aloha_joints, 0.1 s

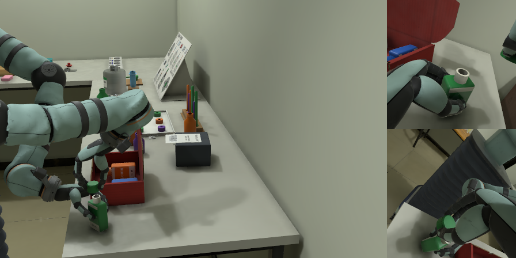R joints 66 22 -54 54 148 -145 -70, 465 -110 921, 0 0 -100, -99 16 0, 20, tips 13 23 104, 18 55 105, 3 56 105. L joints 70 5 -116 79 33 -101 -126, 463 -64 823, 64 -59 -50, -68 -74 1, 24, tips 13 -22 104, 18 -57 105, 3 -58 105. Torso joints 315. Base. Camera 665 -1025 1383, 3 94 -34, 100 -3 0
[1.218, 0.079, -2.032, 1.373, 0.570, -1.764, -2.199, 0.29, 0.013, -0.022, 0.104, 0.018, -0.057, 0.105, 0.003, -0.058, 0.105, 1.157, 0.387, -0.944, 0.949, 2.585, -2.522, -1.216, 0.25, 0.013, 0.023, 0.104, 0.018, 0.055, 0.105, 0.003, 0.056, 0.105, 0.315, 0.000, 0.000, 0.000]

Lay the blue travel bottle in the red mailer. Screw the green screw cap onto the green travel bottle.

[1.218, 0.079, -2.032, 1.373, 0.571, -1.763, -2.200, 0.11, 0.014, -0.032, 0.102, 0.018, -0.049, 0.103, 0.003, -0.056, 0.104, 1.194, 0.341, -0.961, 0.943, 2.599, -2.498, -1.179, 0.07, 0.014, 0.033, 0.102, 0.017, 0.050, 0.103, 0.003, 0.052, 0.103, 0.315, 0.000, 0.000, 0.000]
